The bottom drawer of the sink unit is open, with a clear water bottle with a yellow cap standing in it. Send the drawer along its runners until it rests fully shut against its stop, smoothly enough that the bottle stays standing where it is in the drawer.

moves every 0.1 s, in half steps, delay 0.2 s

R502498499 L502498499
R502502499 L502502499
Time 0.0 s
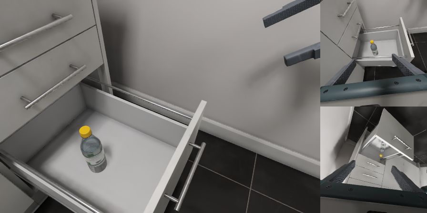C546 R563546345419558508499512401128e656551278 L436564260516566573595508471128e416560137

R502512499e498514501 L502512499e499514503
R499528498e498530501 L499528498e499530503
R499542498e498546501 L499542498e501546502
R500554500e499554498 L500554500e503554498
R502558499e498556497 L502558499e505556497
R502556499e499554498 L502556499e503552498
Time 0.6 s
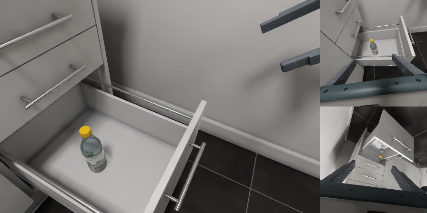C546 R563551345419558508499512401128e656556278 L436569260516567573595508471128e416565137

R499548498e498550501 L502550499e500550500
R499546498e498548501 L499546498e499550503
R502546499e498548501 L499544498e499550503
R502544499e498548501 L500544500e499548503
R502546499e498548501 L502546499e498548501
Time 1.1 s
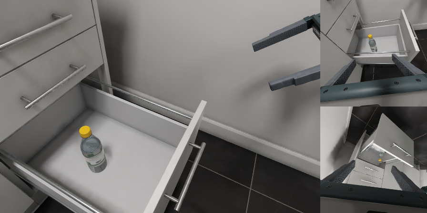C546 R563564345419558508499512401128e656568277 L436582260516567573595508471128e417577137

R500546500e498548501 L502546499e498548501
R500546500e498550501 L502546499e498550501
R502544499e498548501 L500544500e498548504
R501538497e498546504 L500538500e496544505
R501524497e499534505 L499524498e494532506
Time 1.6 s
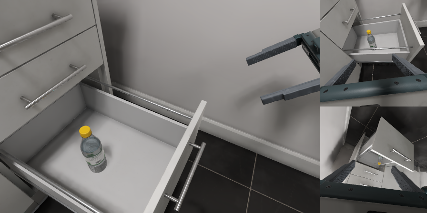C546 R563575345419558508499512401128e656579277 L436593260516566573595508471128e417588137

hold
R500500500
hold
hold
hold
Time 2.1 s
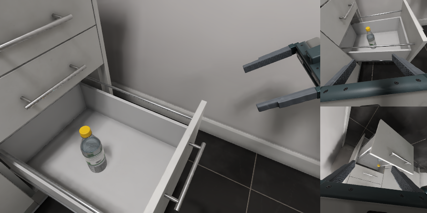C546 R563580345419558508499512401128e656585278 L436598260516566573595508471128e416594137

hold
R497504490508496498489
R490510480516492495478
R481518465528488492500
R473526448534486491490
R468532433538484489500
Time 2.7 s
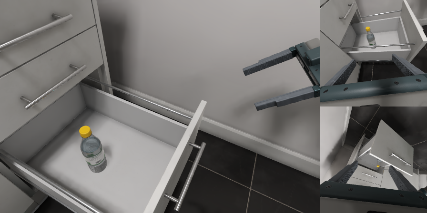C546 R562581344419558509501516401106e656586277 L436598260516567573595508471128e416594137

R465534423538482489489
R465534419539482491500
R465536416539482491489
R465536416538482489500
R465534416538482489489
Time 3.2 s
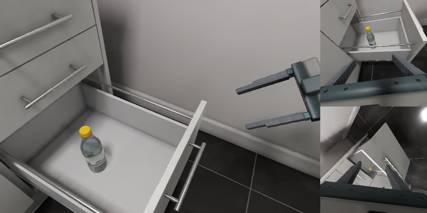C546 R555588329423561516515543411085e660592270 L436598260516567573595508471128e416594137

R465534419538482489500
R462536418539482491490
R459538422538482489500
R457540425538482489489
R452540433538482489500
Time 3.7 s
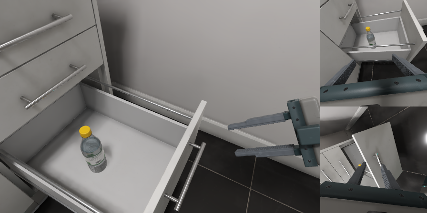C546 R547596311425562525531565431053e662600262 L436598260516567573595508471128e416594137

R448542445539482491500
R449540463538482489500
R454536481536484490500
R465528496530486491500
R476520503522490494500
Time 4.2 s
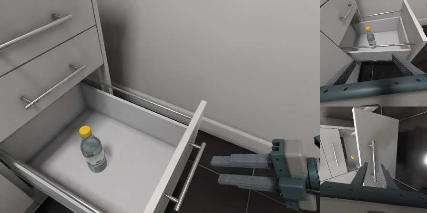C546 R536606297427559533545579458042e656608255 L436598260516567573595508471128e416594138

hold
L502498499
hold
hold
hold
hold
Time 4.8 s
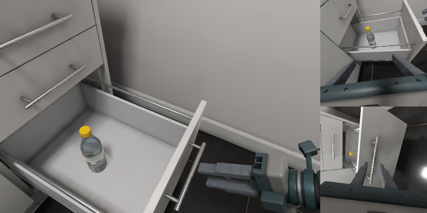C546 R531610297427557537551582474042e653611254 L436598260516567573595508471128e416594137

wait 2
R491506505
R479514512
R466524518
R460528519
R464528517
R471522513
R484512508
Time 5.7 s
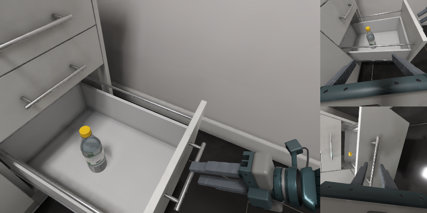C546 R526614300427557537551582474042e648613255 L436598260516567573596508471128e416594137

hold
hold
R501498502500500500460
R500498500500500500460
R502498499500500500463
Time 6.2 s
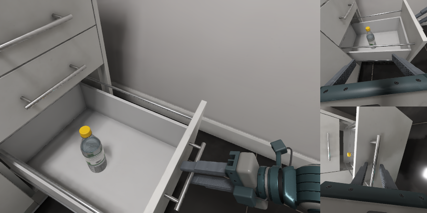C546 R521617301427557537551582474042e644614255 L436598260516567573595508471128e416594138

hold
hold
hold
R497496502
R490496506
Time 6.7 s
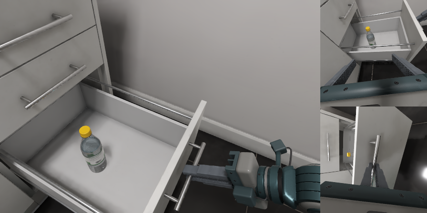C546 R522617302427557537551582474011e644614255 L436598260516567573595508471128e416594137

R477496512
R465496519
R450496526
R437496531
R423496539
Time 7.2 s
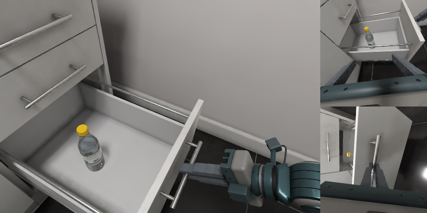C546 R518617303427558537551582474011e641615256 L436598260516567573595508471128e416594137

R412496544e413492534
R405496548e407486535
R402496550e406482534
R400496551
R400494551
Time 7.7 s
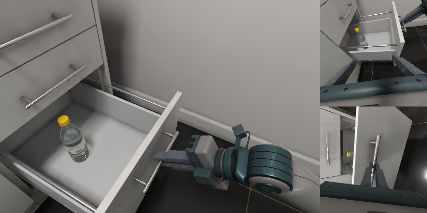C546 R501617312427558537552582474011e623614263 L436598260516567573596508472128e416594138

R400494551
R400494551
R400494551
R402494550
R404494549e406452519
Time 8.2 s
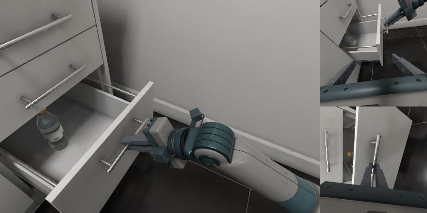C546 R477617324427558536552582474011e600608269 L436598260516567573596508472128e416594138

R408494549
R413494546
R420494542
R431494537
R440494532
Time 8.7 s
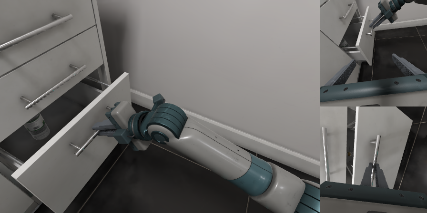C546 R455617335427558536551582474011e578597274 L436598260516567573596508472128e416594138

R451494527
R458494523
R465494519
R469494519
R474494516
